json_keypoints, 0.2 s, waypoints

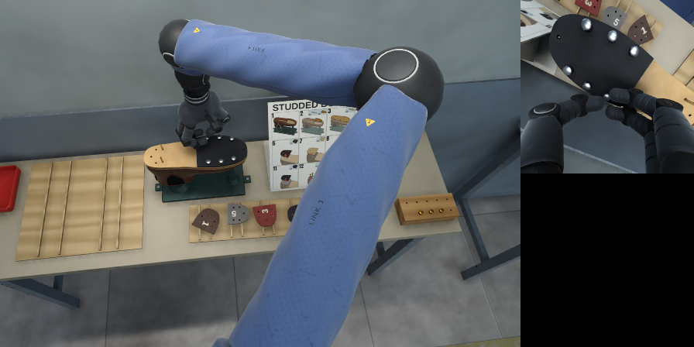R 793 -253 987, 0 0 -100, -43 90 0, 3, tips 0 -16 159, 15 12 160, -15 8 160. Base. Camera 197 -320 1898, 45 -7 -89, -12 -99 2
{"arm": {"points": [792.8, -253.2, 1106.5, 798.1, -263.6, 986.5, 788.1, -242.6, 986.5], "thumb": [0.0, -15.7, 159.1], "index": [15.2, 12.2, 160.4], "middle": [-15.2, 7.9, 159.5]}, "base": [0.0, 0.0, 0.000]}

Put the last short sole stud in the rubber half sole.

{"arm": {"points": [792.2, -253.0, 1112.8, 798.2, -265.2, 992.9, 786.7, -240.8, 992.8], "thumb": [0.0, -18.7, 159.1], "index": [15.2, 14.2, 160.4], "middle": [-15.2, 10.9, 159.5]}}
